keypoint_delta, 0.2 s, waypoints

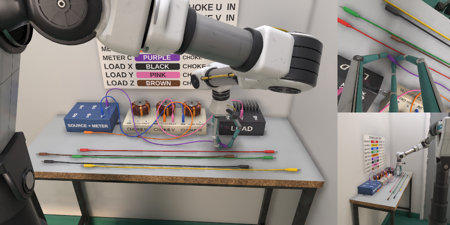R 183 602 794, 8 100 -1, -99 8 11, 20, tips 0 -28 200, 8 6 199, -9 5 201. Base. Camera 616, -2 50 87, 100 3 0

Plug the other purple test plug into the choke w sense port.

R485502501533491497524502498t500499497i505499502m496502497 B500500500
